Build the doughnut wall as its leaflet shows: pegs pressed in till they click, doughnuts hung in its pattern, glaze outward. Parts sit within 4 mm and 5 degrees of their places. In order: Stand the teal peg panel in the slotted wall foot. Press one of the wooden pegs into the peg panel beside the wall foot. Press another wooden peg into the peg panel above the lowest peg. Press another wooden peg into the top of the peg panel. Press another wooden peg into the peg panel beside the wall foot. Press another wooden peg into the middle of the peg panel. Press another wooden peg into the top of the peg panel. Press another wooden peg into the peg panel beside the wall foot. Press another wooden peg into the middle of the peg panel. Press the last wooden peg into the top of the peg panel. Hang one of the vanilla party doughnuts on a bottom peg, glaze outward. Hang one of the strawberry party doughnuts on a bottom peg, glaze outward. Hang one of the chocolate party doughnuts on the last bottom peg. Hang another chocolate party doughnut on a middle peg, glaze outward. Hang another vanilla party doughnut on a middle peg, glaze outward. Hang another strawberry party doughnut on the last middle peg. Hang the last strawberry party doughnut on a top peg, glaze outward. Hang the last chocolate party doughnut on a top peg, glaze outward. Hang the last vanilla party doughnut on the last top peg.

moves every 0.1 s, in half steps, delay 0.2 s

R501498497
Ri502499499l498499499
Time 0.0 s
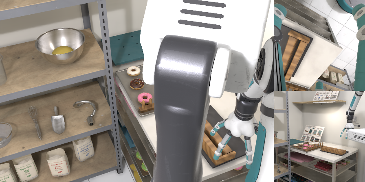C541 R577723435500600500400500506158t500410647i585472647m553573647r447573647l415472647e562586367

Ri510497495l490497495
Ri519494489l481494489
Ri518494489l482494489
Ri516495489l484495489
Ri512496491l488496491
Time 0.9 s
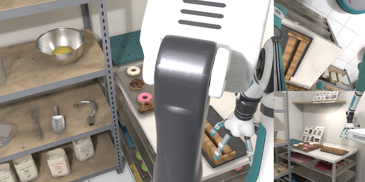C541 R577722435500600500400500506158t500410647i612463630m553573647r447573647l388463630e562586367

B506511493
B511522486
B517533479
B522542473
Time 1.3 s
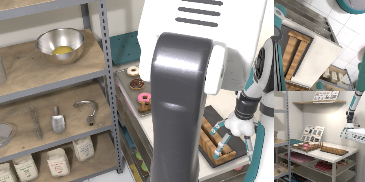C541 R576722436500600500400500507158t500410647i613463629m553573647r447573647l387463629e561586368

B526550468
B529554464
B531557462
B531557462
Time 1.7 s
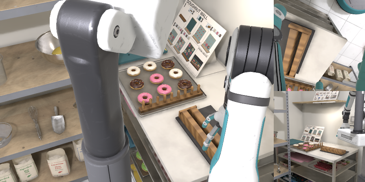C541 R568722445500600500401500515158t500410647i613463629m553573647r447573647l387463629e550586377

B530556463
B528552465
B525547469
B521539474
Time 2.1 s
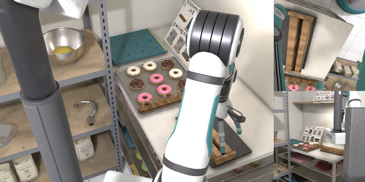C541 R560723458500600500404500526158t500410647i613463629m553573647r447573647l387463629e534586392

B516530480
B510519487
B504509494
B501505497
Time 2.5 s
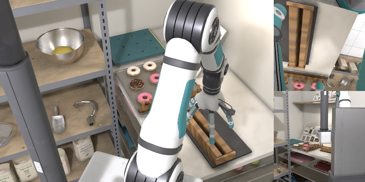C541 R556723466500600500406500533158t500410647i613463629m553573647r447573647l387463629e524585403

B502509494
B506517488
B509525483
B512533478
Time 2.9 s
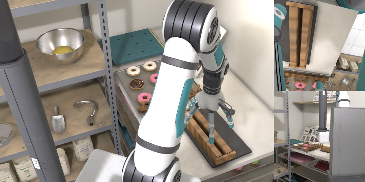C541 R556722466500600500406500535158t500410647i613463629m553573647r447573647l387463629e522585405

B514539474
B516545469
B518550465
B521554462
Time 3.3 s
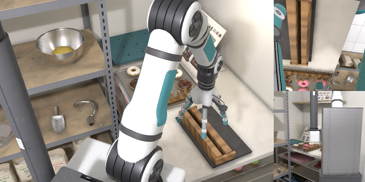C541 R552723473500600500409500541158t500410647i613463629m553573647r447573647l387463629e515586413

B522558460
B524562457
B525565455
B525567453
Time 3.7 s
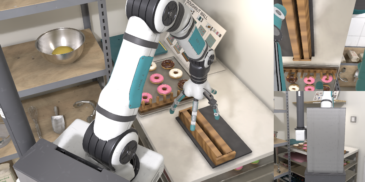C541 R546722482500600500414500551158t500410647i613463629m553573647r447573647l387463629e504586426

B525568453
B526568453
B526566454
B525565454
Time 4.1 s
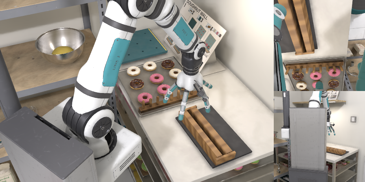C541 R541722495500600500422500563158t500410647i613463629m553573647r447573647l387463629e491586445

B524563456
B523560458
B521556461
B519551464
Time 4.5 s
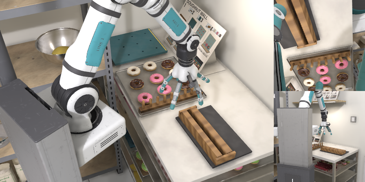C541 R538722508500600500431500573158t500410647i613463629m553573647r447573647l387463629e482586465

B517546468
B514540472
B512534477
B510527482
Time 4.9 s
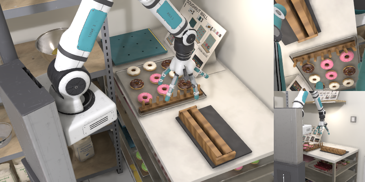C541 R537722518500600500439500579158t500410647i613463629m553573647r447573647l387463629e477586482

B507520486
B504512491
B501505496
hold
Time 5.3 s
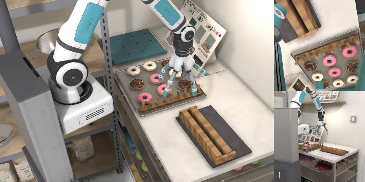C541 R537723523500600500443500582158t500410647i613463629m553573647r447573647l387463629e474586491

hold
hold
hold
hold
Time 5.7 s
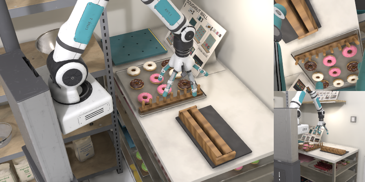C541 R537722522500600500444500583158t500410647i613463629m553573647r447573647l387463629e474585492

hold
hold
R498498513500510500500t500502500m499499500r501499500
R496496527500520500500t500505500m497496500r503496500
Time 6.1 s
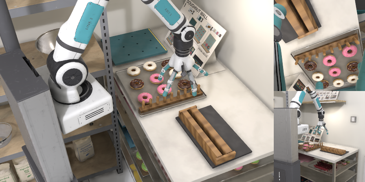C541 R537722523500600500444500583158t500410647i613463629m553573647r447573647l387463629e474586492

R497496540498526501500t500508500m495493500r505493500
R496496548498532501500t500510500m494492500r506492500
R496496552500536500500t500510500m494492500r506492500
R494494553501536502500t500508500m494492500r506492500
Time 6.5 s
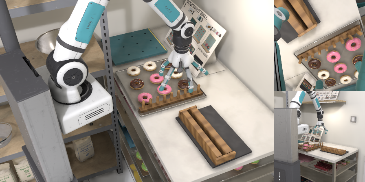C541 R537722529499600499457501590150t500417647i613463629m549567647r451567647l387463629e474586494

R494494553501538502500t500506500m494491500r506491500
R495494555500538500500t500505500m494491500r506491500
R494496553500538500500t500506500m494491500r506491500
R494496553500538500500t500507500m494491500r506491500
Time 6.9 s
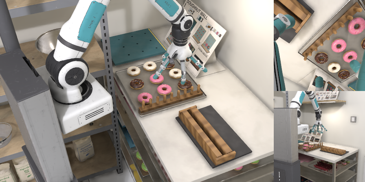C541 R536721541498600499484501599126t500427647i613463629m541557647r459557647l387463629e475588500

R494494553500538500500t500508500m493491500r507491500
R496494552500538500500t500508500m493491500r507491500
R495494550500538500500t500508500m493491500r507491500
R495496550500538500500t500508499m493491499r507491499
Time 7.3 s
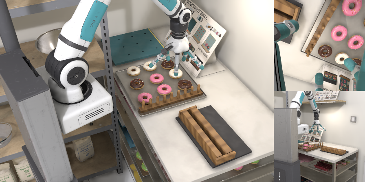C541 R535721553498600498512502599102t500436647i613463629m534546647r466546647l387463629e475591505

R495496550499538498500t500508499m493490495r507491495
R495494550499538498500t500509500m493490491r507490491
R495494550502538499500t500509500m496494494r504494494
R495494550502538499500t500510498m497496494r503496494
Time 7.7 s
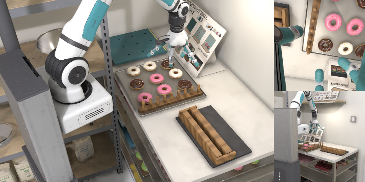C541 R534720565498600498540503592076t500446646i613463629m525534644r475535644l387463629e476594511

R496496548500538500500t500511494
R496494548502538499500t500511491r501499498
R496496548501538497500t500508498i499500501m497496498r503495498l501500501
R494494548501538497500t500500499i500501500m500501500r499500500l500501500
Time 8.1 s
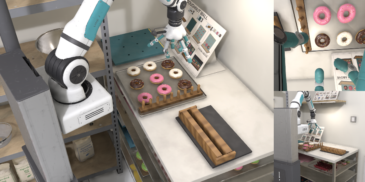C541 R533719576498600498564503577058t500460642i613463629m521528637r479529637l387463629e476598516

R494496548502538499500t500502498i500501500m500499500r500499500l500501500
R495494546502536499500t500508494i498501502m496495497r504495497l502501502
R497496540502532499500t500501497i503499497m501501500r500501500l497499497
R498494535502528499500
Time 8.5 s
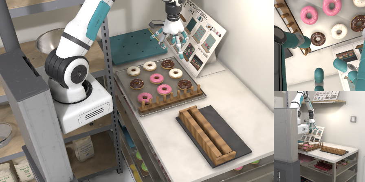C541 R533719587499600499583501556053t500465638i611465631m520527636r480527636l389465631e476601521

R498496526502522499500i503498497m503504502l497499497
R496496518502516499500i502499498l498499498
R498498508502508499500
hold
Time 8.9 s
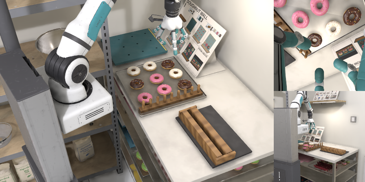C541 R532718595500600499592500539053t500465636i612464630m521528636r480528636l388464631e476605525

hold
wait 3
R499496494
hold
R499496494
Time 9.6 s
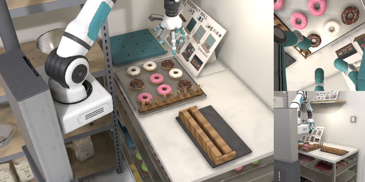C541 R532718596500600500593500537054t500465636i613463629m521529637r480528636l387464629e476605526

hold
hold
hold
R501504497e501510502
R501516497e501522502
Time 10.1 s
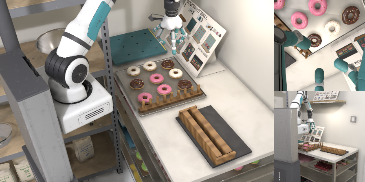C541 R532718595500600500593500537054t500465636i613463629m521529637r480528636l387464629e476605525

R500532496e501536502
R498542496e502546504
R498552496e503552505
R499550498e503550505
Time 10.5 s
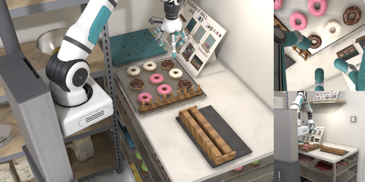C541 R532723595500600500593500537054t500465636i613463629m521529637r480528636l387464629e476609525

R501544497e502546504
R501538497e501544502
R498536496e500544500
R498540496e501546502
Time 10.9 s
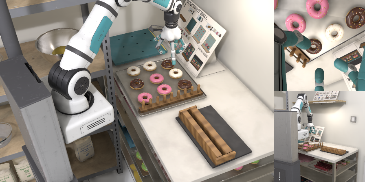C541 R532734595500600500593500537054t500465636i613463629m521529637r480528636l387464629e477619526

R499542498e501546502
R501542497e501546502
R501538497e501544502
R500532496e500540500
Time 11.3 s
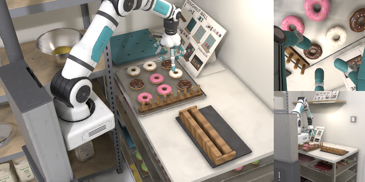C541 R532743595500600500593500537054t500465636i613463629m521529637r480528636l387464629e476628526

R498520496e499532498
hold
hold
hold
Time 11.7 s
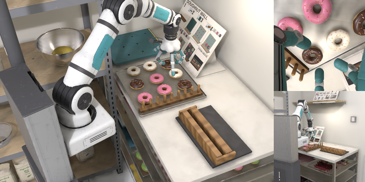C541 R532750595500600500593500537054t500465636i613463629m521529637r480528636l387464629e476636525

hold
hold
R495500507503510501500
R489500517504520503500
R483500527505526502500
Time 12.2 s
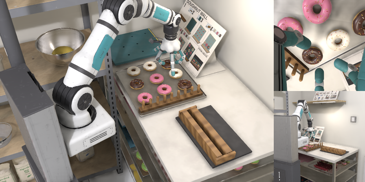C541 R532749595500600500593500537054t500465636i613463629m521529637r480528636l387464629e476636525

R481500533506530503500
R479502536507534505500
R477502537507536505500
R477502537507536505500
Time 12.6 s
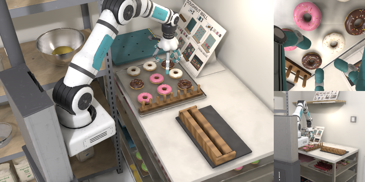C541 R529750601499600503598501520054t500465636i613463629m521529637r480528636l387463629e475638527

R477502537507536505500
R477502537507536505500
R478500539508536507500
R477502537506536508500
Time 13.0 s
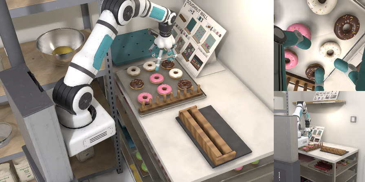C541 R524751610497600509600504493054t500465636i613463629m521529637r480528636l387463629e474640530

R477504537506536508500
R477502537506536508500
R477500537507536510500
R477502537506534511500
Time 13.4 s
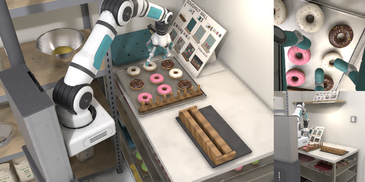C541 R519752619495599515594510467054t500465636i613463629m521529637r480528636l387463629e473643533

R477502537506534511500
R480502538506536511500
R479502536506536511500
R477502537506534511500
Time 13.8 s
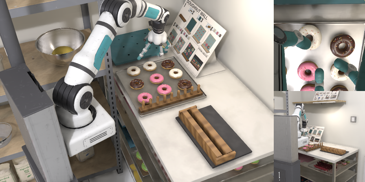C541 R515752628492598520581518444054t500465636i613463629m521529637r480528636l387463629e472646536

R477500537505534513500
R479502536505534513500
R477502537505534513500
R475510543505534513500
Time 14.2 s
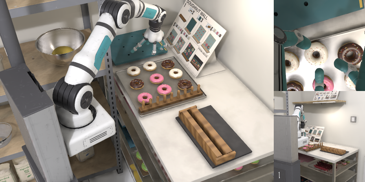C541 R510753637490596526561527426054t500465636i613463629m521529637r480528636l387463629e471649539

R473522546505532513500
R474538545502522508500
R476548540502510504500
R480546531
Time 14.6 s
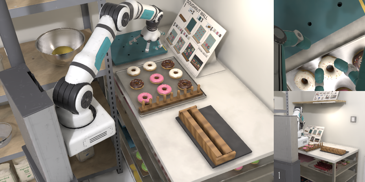C541 R505756646488594531538534414054t500465636i613463629m521529637r480528636l387463629e470655544

R486534521
R491518509
hold
hold
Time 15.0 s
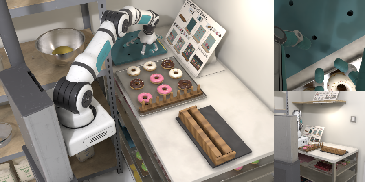C541 R501766654488594532534535412054t500465636i613463629m521529637r480528636l387463629e469666549

hold
hold
R500508496498500501500
R501520493497500499500
R500528491496500497500
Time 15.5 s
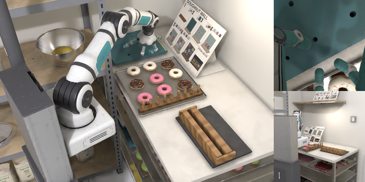C541 R501767655488594533534535413054t500465636i613463629m521529637r480528636l387463629e469666549

R498526492497500499500
R499522494497500499500
R501516497
R499512498
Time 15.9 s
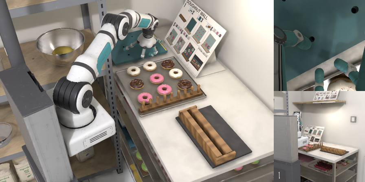C541 R500772654488595530534533412054t500465636i613463629m521529637r480528636l387463629e469670550

R498510496
R498506496
R499506498
hold
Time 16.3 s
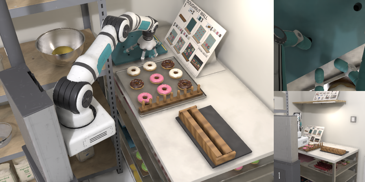C541 R501776654488595530534532411054t500465636i613463629m521529637r480528636l387463629e469672551

hold
R500496496
hold
hold
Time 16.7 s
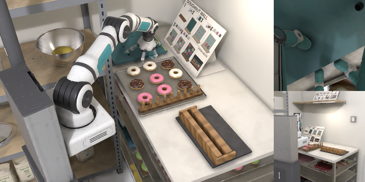C541 R500777654488595530534532411054t500465636i613463629m521529637r480528636l387463629e469673551

hold
R499500498
hold
hold
hold
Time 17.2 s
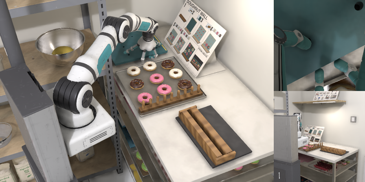C541 R501777654488595530534532411054t500465636i613463629m521529637r480528636l387463629e469673551

R500498496
R500500496
hold
hold
hold
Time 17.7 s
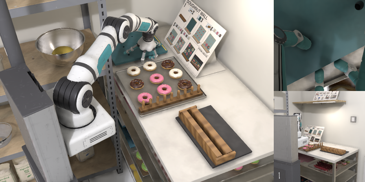C541 R501778654488595530534532411054t500465636i613463629m521529637r480528636l387463629e470673551

R499500498
hold
hold
hold
hold
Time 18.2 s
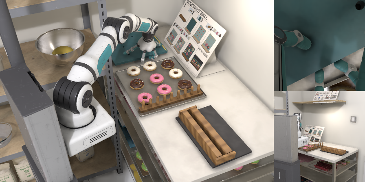C541 R501778654488595530534532411054t500465636i613463629m521529637r480528636l387463629e470674551

R500500496
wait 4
R499500498
hold
hold
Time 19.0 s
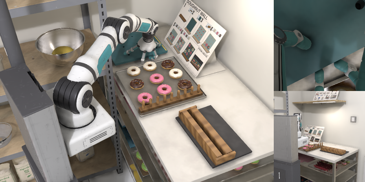C541 R501779654488595530534532411054t500465636i613463629m521529637r480528636l387463629e470674551

hold
hold
R498500496
hold
Rt500501499
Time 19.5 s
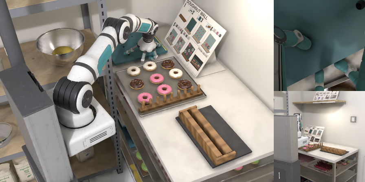C541 R501779654488595530534532411054t500465636i613463629m521529637r480528636l387463629e470674551

hold
hold
R500500496t500499501
hold
R501500497
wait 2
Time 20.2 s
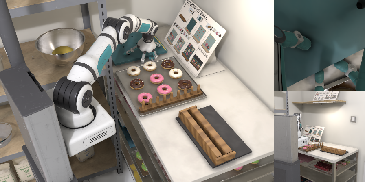C541 R500779654488595530534532412054t500465636i613463629m521529637r480528636l387463629e470675551

Rt500500501
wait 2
R498500496503500501500
hold
R497500499504502503500
